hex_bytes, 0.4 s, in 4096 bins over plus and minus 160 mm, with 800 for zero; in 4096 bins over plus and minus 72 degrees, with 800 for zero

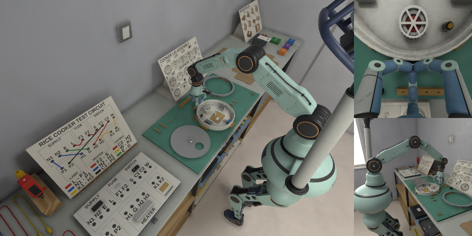R 171 928 971, 15 98 -11, -92 9 -39, 5, tips 0 -10 133, 9 5 132, -9 5 133. Base. Camera 967, 3 74 67, 100 -4 0

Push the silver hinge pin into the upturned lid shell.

7FE8038A0800800800F61800800800800800800800800800800800800
